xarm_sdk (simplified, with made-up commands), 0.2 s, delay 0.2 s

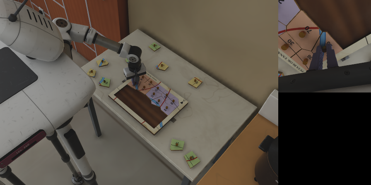R 625 51 32, 0 0 -100, -92 39 0, 11. Base. Camera -13 -636 1223, 41 42 -81, 71 -71 -1
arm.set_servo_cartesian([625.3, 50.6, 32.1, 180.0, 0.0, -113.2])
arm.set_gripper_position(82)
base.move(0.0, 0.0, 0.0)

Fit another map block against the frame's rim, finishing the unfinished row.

arm.set_servo_cartesian([624.8, 50.6, 31.5, 180.0, 0.0, -113.7])
arm.set_gripper_position(228)
